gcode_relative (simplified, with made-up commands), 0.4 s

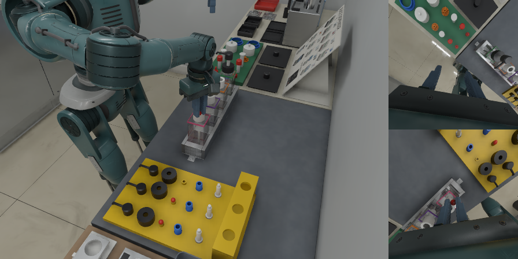R 382 -62 189, -1 -1 -100, -51 -86 1, 13. L 239 419 317, 1 1 -100, 47 -89 0, 56. Base. Camera 629 -689 740, -28 68 -68, 92 39 0

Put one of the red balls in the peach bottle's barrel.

T1 G91 G1 X-5.2 Y102.2 Z4.0 A0.0 B0.0 C0.0 S9.8
